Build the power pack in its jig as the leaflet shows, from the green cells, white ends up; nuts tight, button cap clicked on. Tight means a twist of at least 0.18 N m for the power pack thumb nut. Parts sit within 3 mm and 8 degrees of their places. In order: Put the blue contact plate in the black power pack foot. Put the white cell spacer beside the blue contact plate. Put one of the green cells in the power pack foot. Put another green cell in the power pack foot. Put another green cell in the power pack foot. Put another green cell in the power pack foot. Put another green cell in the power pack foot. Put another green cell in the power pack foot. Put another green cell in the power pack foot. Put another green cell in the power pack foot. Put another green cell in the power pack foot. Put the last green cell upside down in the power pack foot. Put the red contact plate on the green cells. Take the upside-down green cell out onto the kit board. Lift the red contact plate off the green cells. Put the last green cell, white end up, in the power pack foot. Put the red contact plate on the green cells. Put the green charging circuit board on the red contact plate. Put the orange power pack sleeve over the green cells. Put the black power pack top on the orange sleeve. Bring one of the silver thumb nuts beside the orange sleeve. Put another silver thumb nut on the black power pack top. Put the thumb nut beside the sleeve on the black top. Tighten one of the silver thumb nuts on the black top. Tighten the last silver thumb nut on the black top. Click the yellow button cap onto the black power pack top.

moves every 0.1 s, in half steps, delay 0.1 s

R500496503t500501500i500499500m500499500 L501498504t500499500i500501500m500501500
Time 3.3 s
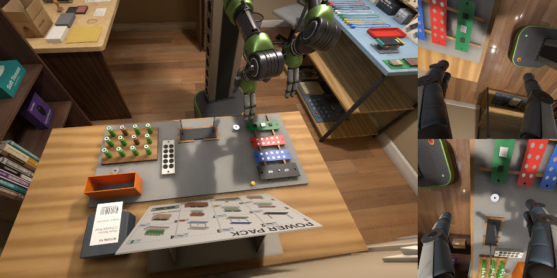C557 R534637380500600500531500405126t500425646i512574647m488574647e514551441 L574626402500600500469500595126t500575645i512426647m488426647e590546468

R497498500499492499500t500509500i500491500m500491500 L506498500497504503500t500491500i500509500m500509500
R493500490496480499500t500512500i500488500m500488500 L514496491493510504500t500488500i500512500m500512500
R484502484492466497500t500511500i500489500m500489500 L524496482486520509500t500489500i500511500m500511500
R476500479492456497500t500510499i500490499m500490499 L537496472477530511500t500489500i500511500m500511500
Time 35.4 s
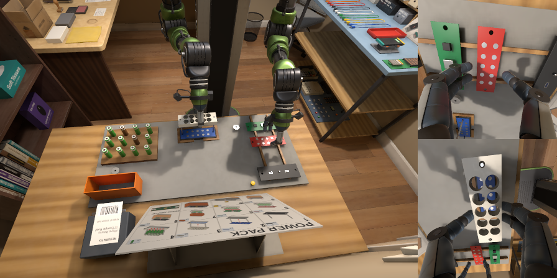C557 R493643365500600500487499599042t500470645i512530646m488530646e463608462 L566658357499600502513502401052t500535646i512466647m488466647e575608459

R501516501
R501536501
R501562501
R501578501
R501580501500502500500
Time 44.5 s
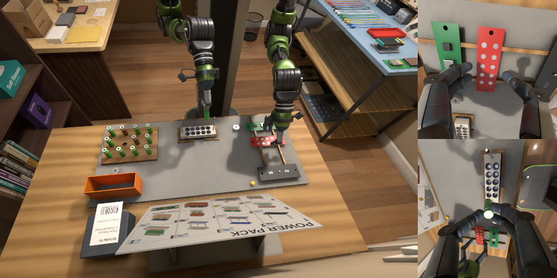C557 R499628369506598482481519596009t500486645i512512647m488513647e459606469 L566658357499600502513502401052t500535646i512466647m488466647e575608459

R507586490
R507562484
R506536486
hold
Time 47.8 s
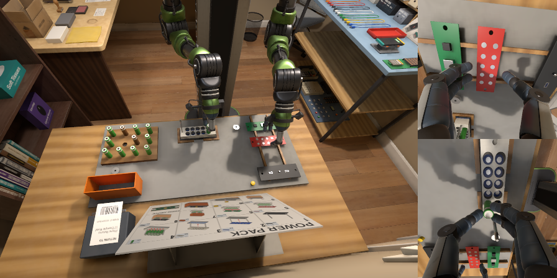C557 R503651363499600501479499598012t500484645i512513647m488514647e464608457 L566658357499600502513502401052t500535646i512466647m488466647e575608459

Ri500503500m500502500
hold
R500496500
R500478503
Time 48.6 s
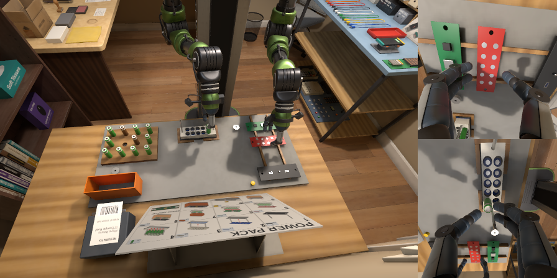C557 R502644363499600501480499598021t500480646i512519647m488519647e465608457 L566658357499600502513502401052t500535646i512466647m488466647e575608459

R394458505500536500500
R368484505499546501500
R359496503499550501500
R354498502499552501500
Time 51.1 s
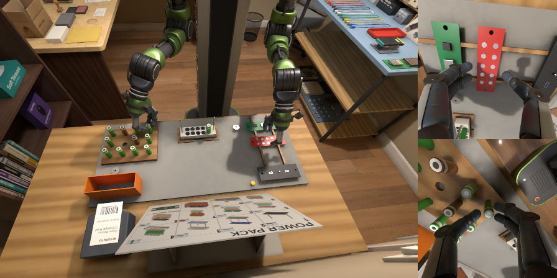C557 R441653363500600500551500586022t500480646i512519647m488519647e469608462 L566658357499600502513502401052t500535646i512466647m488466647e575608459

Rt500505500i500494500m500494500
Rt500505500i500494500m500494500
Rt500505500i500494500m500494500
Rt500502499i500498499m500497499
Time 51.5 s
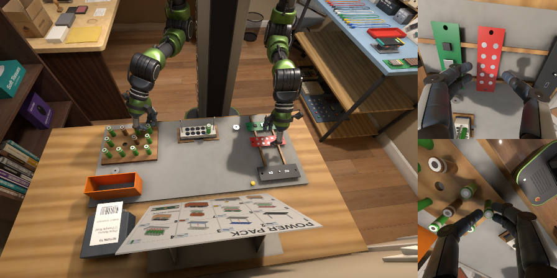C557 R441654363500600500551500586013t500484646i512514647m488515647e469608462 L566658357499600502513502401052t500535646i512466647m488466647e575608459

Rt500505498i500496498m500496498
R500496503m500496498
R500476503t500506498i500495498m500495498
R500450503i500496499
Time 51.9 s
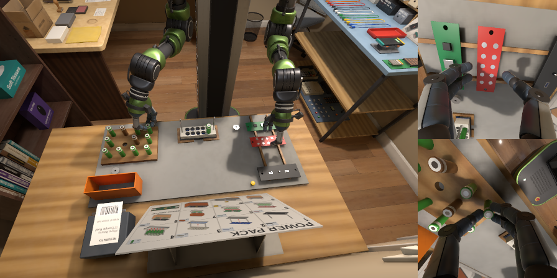C557 R441654363500600500551500586010t500486645i512512646m488513647e469608462 L566658357499600502513502401052t500535646i512466647m488466647e575608459

R501412501
R504384501
R514366503500502500500
R533366504497504500500
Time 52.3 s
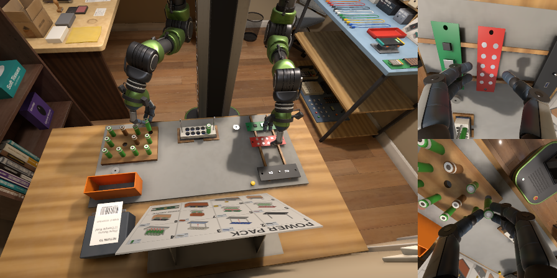C557 R441645363500600499551501586009t500486645i512512647m488513647e469608460 L566658357499600502513502401052t500535646i512466647m488466647e575608459

R569396507492506503500
R606432510487508504500
R633468514486510506500
R644486514483512506500
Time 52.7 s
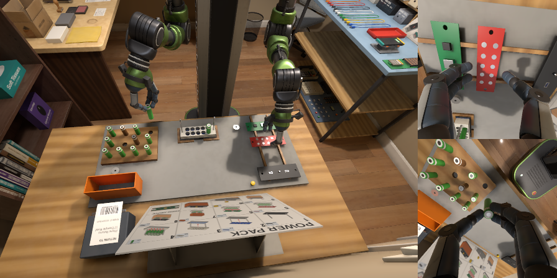C557 R450624364498600495553505584009t500486645i512512647m488513647e467608458 L566658357499600502513502401052t500535646i512466647m488466647e575608459

R649498512483512506500
R643508512482512504500
R612540510486508503500
R572572507490506501500
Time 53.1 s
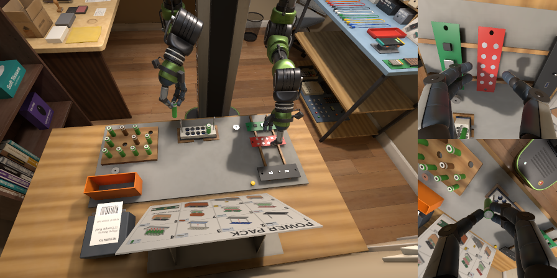C557 R474623365493599486558515580009t500486645i512512647m488513647e464608461 L566658357499600502513502401052t500535646i512466647m488466647e575608459

R534598503
R511604500
R499588490
R493564484
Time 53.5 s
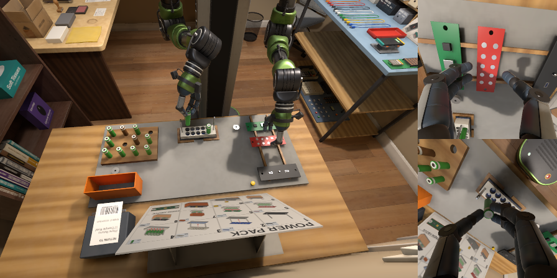C557 R483636366492598482560519577009t500486645i512512647m488513647e461607464 L566658357499600502513502401052t500535646i512466647m488466647e575608459

R493536484
R496518493
R499506499
hold
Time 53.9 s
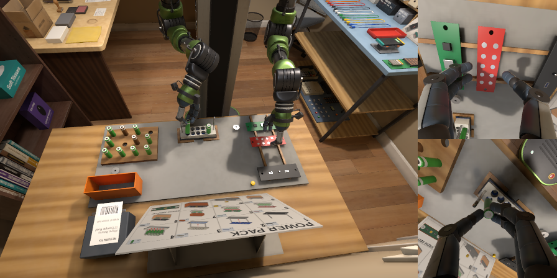C557 R482645363492598482560519577009t500486645i512512647m488513647e461607464 L566658357499600502513502401052t500535646i512466647m488466647e575608459

R500500503
hold
hold
R499504499503500500500
R497508497
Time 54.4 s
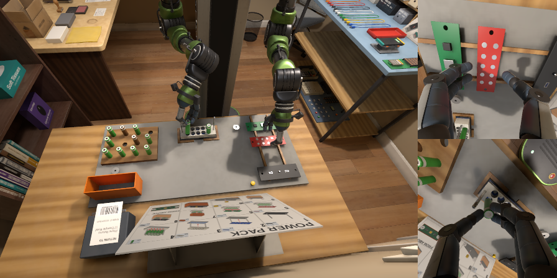C557 R482645363492598482560519577009t500486645i512512647m488513647e461607464 L566658357499600502513502401052t500535646i512466647m488466647e575608459

R497508497
R499506501501500499500
R501504504
R501502507
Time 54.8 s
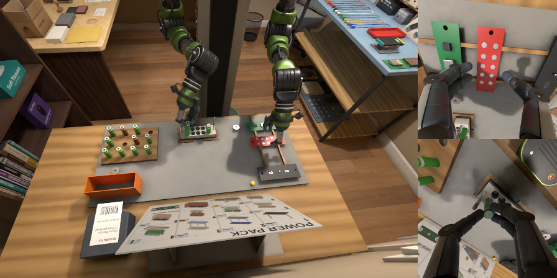C557 R482647363493598484560517578009t500486645i512512647m488513647e461608464 L566658357499600502513502401052t500535646i512466647m488466647e575608459

R503500508
R503500508
R500502503506500497500
R497504494513500496500
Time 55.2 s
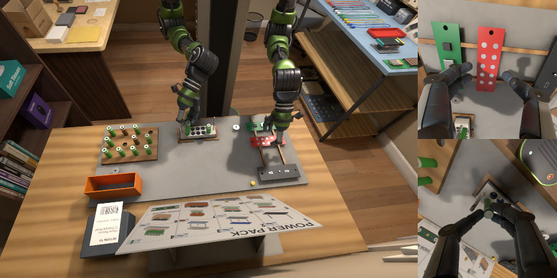C557 R482647364493598484561517578009t500486645i512512647m488513647e461607464 L566658357499600502513502401052t500535646i512466647m488466647e575608459

R494504486520500491500
R493506482524500490500
R494504486520500491500
R496500493
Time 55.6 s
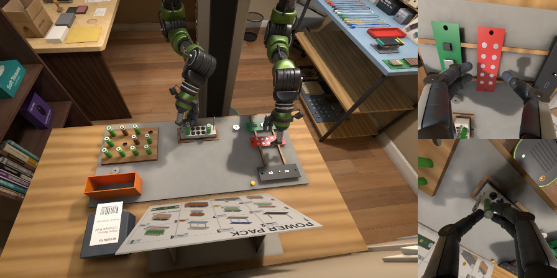C557 R481648362497600493561508579009t500486645i512512647m488513647e464608460 L566658357499600502513502401052t500535646i512466647m488466647e575608459

hold
hold
hold
hold
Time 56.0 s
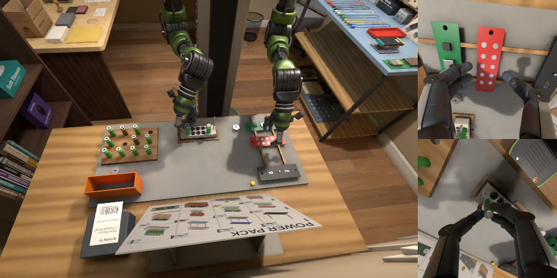C557 R481649361499600498561502579009t500486645i512512647m488513647e465608457 L566658357499600502513502401052t500535646i512466647m488466647e575608459

R499510499504500499500
R499520496506500497500t500504499m500496499
R497520497506500497500t500501500i500499500m500499500
R499512499504500499500t500499500i500501500m500501500
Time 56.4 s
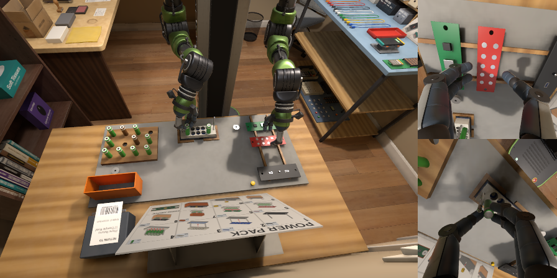C557 R481650361499600500561501579009t500486645i512512647m488513647e465608456 L566658357499600502513502401052t500535646i512466647m488466647e575608459

Rt500498500i500502500m500502500
Rt500497500i500504500m500503500
Ri500503500
hold
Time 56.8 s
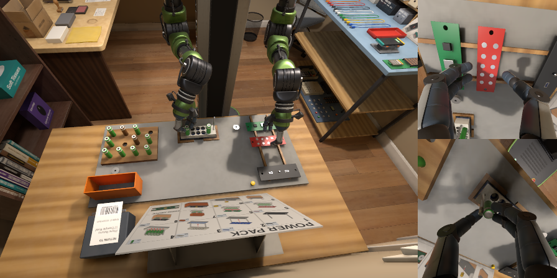C557 R481652361500600502561499579015t500483646i512515647m488515647e466608455 L566658357499600502513502401052t500535646i512466647m488466647e575608459

Ri500501500m500501500
R500496503
R500478503
R499454501t500498500i500503500m500503500
R486424497
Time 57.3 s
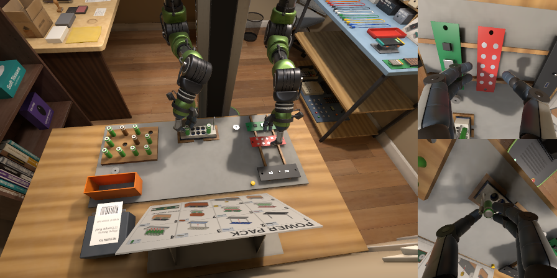C557 R480650361500600502561499579017t500482646i512517647m488517647e466608455 L566658357499600502513502401052t500535646i512466647m488466647e575608459

R467408493500498500500t500498500
R428426485500494500500
R394458476500492500500
R368484471499490501500
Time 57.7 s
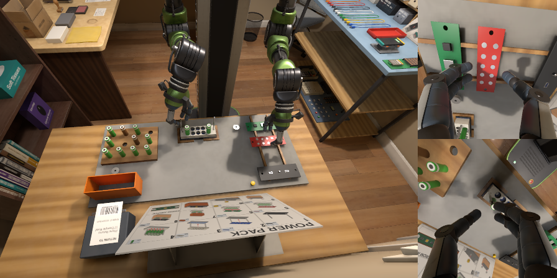C557 R474637359500600502560499580022t500480646i512519647m488519647e467608452 L566658357499600502513502401052t500535646i512466647m488466647e575608459

R360498468497490500500
R364514469496488501500
R375532472496490501500
R411548482497492503500
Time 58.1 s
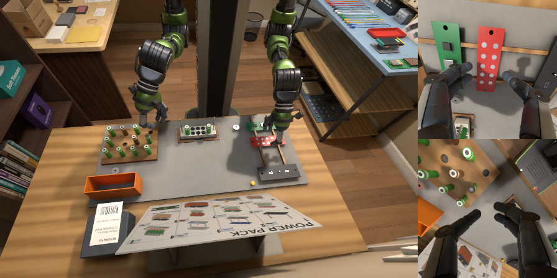C557 R454637354501600501555499583022t500480646i512519647m488519647e467608450 L566658357499600502513502401052t500535646i512466647m488466647e575608459

R448556490
R479544499
R494526500
R499510501
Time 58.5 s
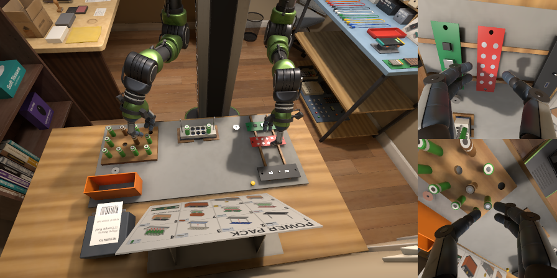C557 R443645351500600500553500585022t500480646i512519647m488519647e466608449 L566658357499600502513502401052t500535646i512466647m488466647e575608459

R501504501
hold
hold
hold
R501514501
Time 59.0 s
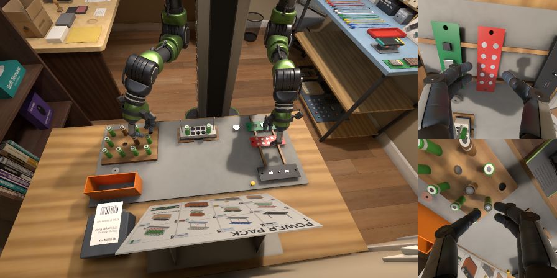C557 R442647351500600500553500585022t500480646i512519647m488519647e466608449 L566658357499600502513502401052t500535646i512466647m488466647e575608459

R501528501
R501538501
R501536501
R501526501
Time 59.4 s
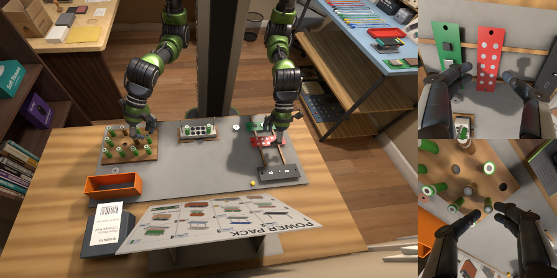C557 R443650351500600500552500585022t500480646i512519647m488519647e467608450 L566658357499600502513502401052t500535646i512466647m488466647e575608459

hold
hold
Rt500505500i500495500m500494500
Ri500494500
